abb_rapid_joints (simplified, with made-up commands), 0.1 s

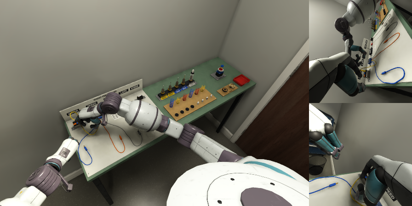R joints 74 14 -45 90 46 -67 4, 808 123 926, 7 18 -98, 69 70 17, 9, tips 24 37 134, 26 79 135, 9 54 93. L joints 93 72 -86 122 23 -25 20, 721 249 952, 64 8 -76, -47 83 -30, 9, tips 21 -37 153, 24 -79 155, 9 -54 93. Torso joints 455. Base. Camera 180 145 1769, 52 -39 -76, -55 -83 5
T_ROB_R: MoveAbsJ [74.1,14.4,-45.1,89.7,46.5,-66.9,4.1], v10, fine, tool0;
T_ROB_R: g_MoveTo 8.7;
T_ROB_R: Set_thumb [24.1,37.5,133.5];
T_ROB_R: Set_index [26.2,79.4,135.4];
T_ROB_R: Set_middle [8.6,53.8,92.9];
T_ROB_L: MoveAbsJ [93.3,71.6,-85.8,121.5,22.8,-25.5,20.2], v10, fine, tool0;
T_ROB_L: g_MoveTo 9.0;
T_ROB_L: Set_thumb [21.3,-37.3,153.3];
T_ROB_L: Set_index [23.5,-79.1,154.9];
T_ROB_L: Set_middle [8.7,-54.3,93.1];
Set_torso [455.4];
Set_base [0.0,0.0,0.0];

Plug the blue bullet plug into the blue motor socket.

T_ROB_R: MoveAbsJ [76.8,12.8,-45.3,83.5,57.2,-69.2,-5.5], v300, fine, tool0;
T_ROB_R: g_MoveTo 9.0;
T_ROB_R: Set_thumb [24.1,36.9,133.5];
T_ROB_R: Set_index [25.6,79.9,135.8];
T_ROB_R: Set_middle [8.6,53.9,92.2];
T_ROB_L: MoveAbsJ [91.6,72.9,-86.0,123.5,17.3,-24.0,16.9], v100, fine, tool0;
T_ROB_L: g_MoveTo 9.3;
T_ROB_L: Set_thumb [21.2,-37.4,153.3];
T_ROB_L: Set_index [23.2,-79.3,155.1];
T_ROB_L: Set_middle [8.6,-54.3,92.8];
Set_base [0.0,0.1,0.0];
